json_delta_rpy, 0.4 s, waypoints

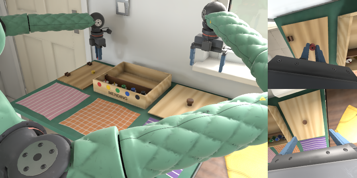R 828 -320 233, 0 0 -100, 0 -100 0, 110. L 913 326 94, 0 0 -100, -43 -90 0, 20. Base. Camera -141 -595 671, 73 47 -50, 54 -84 0

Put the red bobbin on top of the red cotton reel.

{"right": {"position": {"x": -0.2, "y": 0.0, "z": 0.1}}, "left": {"position": {"x": -106.1, "y": -117.3, "z": 16.5}, "rotation": {"roll": 0.1, "pitch": 0.0, "yaw": -14.0}, "grip": 0.13}, "base": {"forward": 0.1, "left": -0.1, "turn_left": 0.0}}
